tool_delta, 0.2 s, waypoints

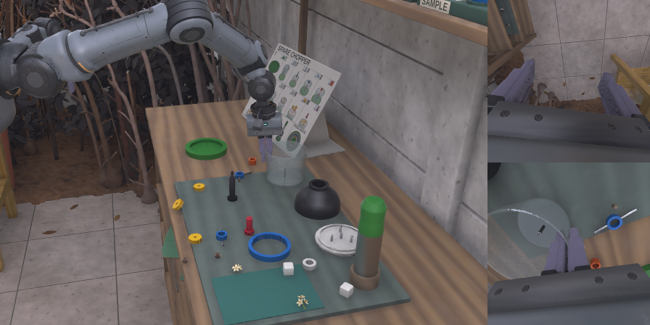R 64 630 1300, 7 100 0, -100 7 2, 7. L -656 576 1734, 0 100 0, -100 0 3, 94. Base. Camera 716, 0 45 89, 100 0 0

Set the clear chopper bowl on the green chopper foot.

R489510479500500498493 L500500500 B500500500
